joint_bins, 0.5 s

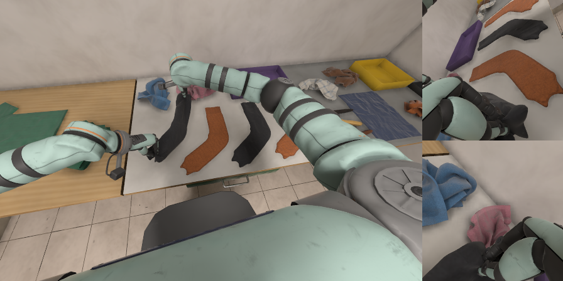R joints 74 26 -61 75 65 -92 95, 611 -38 957, 0 0 -100, 100 -8 0, 0, tips 12 32 104, 18 41 105, 4 39 104. L joints 50 63 -55 136 77 -70 44, 353 107 957, 0 0 -100, -53 85 0, 0, tips 13 -31 105, 18 -41 105, 4 -38 104. Torso joints 285. Base. Head -15 55. Camera 105 -15 1397, 48 -15 -86, -26 -97 2

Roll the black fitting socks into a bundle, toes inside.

128 127 128 128 128 128 129 0 128 128 128 128 128 128 128 128 128 127 130 129 128 128 130 126 1 128 128 128 128 128 128 128 128 128 128 119 16 129 128 128
